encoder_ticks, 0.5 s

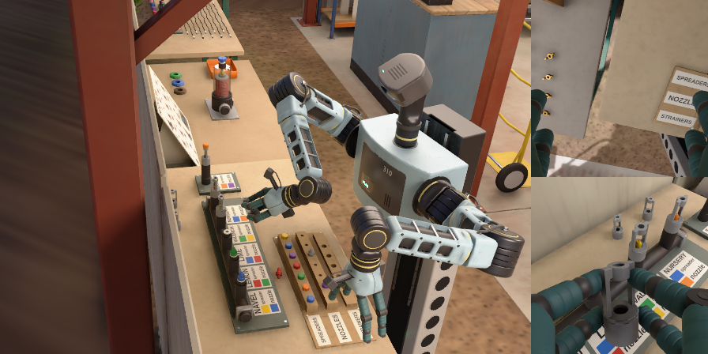R joints 129 3 -120 106 -88 103 54, 457 -114 1058, 46 -69 -56, -83 -56 1, 13, tips 18 -16 129, 19 14 129, -19 21 131, -19 -18 130. L joints 135 65 -117 87 -73 106 -70, 462 401 1126, 0 0 -100, 0 -100 0, 112, tips 19 66 131, 19 -66 131, -19 -66 131, -19 66 131. Torso joints 678. Base. Camera 1113 1166 2076, -40 -74 -54, -89 45 5
3517,2083,682,3260,1042,3222,2663,13,18,-16,129,19,14,129,-19,21,131,-19,-18,130,3586,2784,722,3033,1221,3254,1252,112,19,66,131,19,-66,131,-19,-66,131,-19,66,131,678,0,0,2048

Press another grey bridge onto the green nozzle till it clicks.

3530,1943,614,3221,860,3203,2617,0,18,-8,127,19,5,126,-19,0,122,-19,-1,123,3586,2784,722,3033,1221,3254,1252,112,19,66,131,19,-66,131,-19,-66,131,-19,66,131,678,0,0,2048
